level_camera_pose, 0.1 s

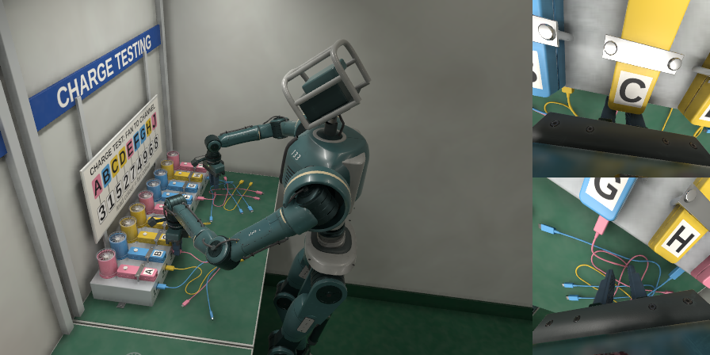R -171 992 1497, 2 100 1, -62 0 78, 24. L -260 1023 1095, -2 100 0, 12 0 99, 15. Base. Camera 1068, 3 53 85, 100 -6 0
R457748624502600501438500578024 L435756524498600500512500599015 B500500500

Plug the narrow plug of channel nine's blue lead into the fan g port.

R458749608501600501412500547024 L434757524498600501512499599000
